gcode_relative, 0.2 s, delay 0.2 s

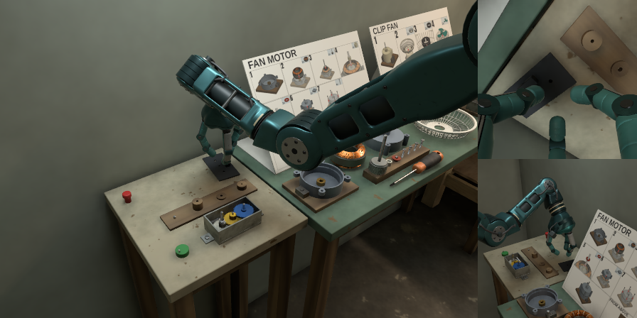R 584 21 73, 4 0 -100, -6 100 -1, 33, tips 0 -25 153, 21 12 153, -21 12 152. Base. Camera -24 519 606, 61 -55 -57, -68 -74 -1

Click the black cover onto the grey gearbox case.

G91 G1 X9.6 Y-8.9 Z-6.3 A-0.3 B-0.2 C-6.2 S33.1
